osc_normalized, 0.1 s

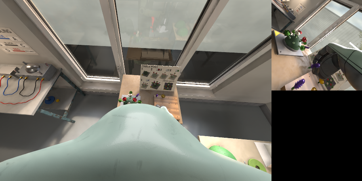R 358 -184 132, 52 10 -85, 67 57 47, 13, tips 19 39 148, 31 71 150, 9 71 149, -13 52 67. Base. Camera 96 3 943, 49 3 -87, 6 -100 0

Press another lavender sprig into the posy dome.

[0.004, 0.131, -0.016, 0.073, -0.082, 0.016, 1.00, 0.000, 0.000, 0.000, 0.000, 0.000, 0.000, 0.000, 0.000, 0.000, 0.000, 0.000, 0.000, 0.000, 0.000, 0.000]
